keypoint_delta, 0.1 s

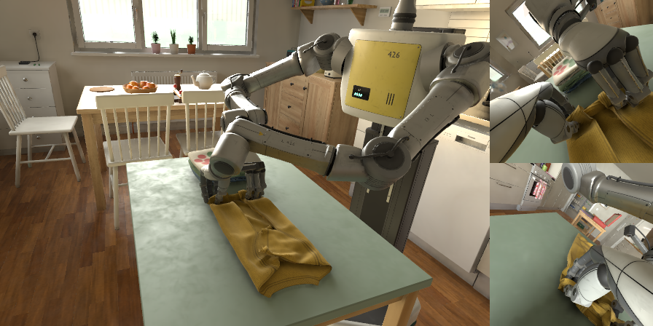R 52 471 833, 6 99 -14, 41 -15 -90, 4, tips 18 44 132, 25 63 135, 6 65 135, -11 60 132. L -60 471 790, -4 99 9, 41 10 -91, 3, tips 18 -45 132, 24 -64 135, 7 -65 135, -11 -58 132. Camera 489, 2 41 91, 100 -5 0

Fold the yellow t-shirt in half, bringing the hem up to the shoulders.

R501496499502500496499501504t501519492i498487495m500493497r500499500 L500496496499500506503501498t501482492i498515495m499509497r500500500
